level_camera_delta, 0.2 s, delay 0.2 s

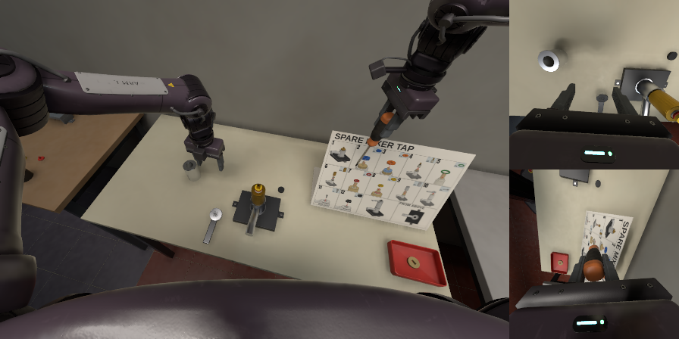R 321 351 372, 0 100 0, -2 0 100, 29. L -154 562 411, -1 100 0, 96 1 -28, 70. Base. Head 0 55. Camera 734, 0 82 57, 100 0 0

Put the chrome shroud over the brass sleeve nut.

R499500500500500500471 L423539544501497499500 B500500500
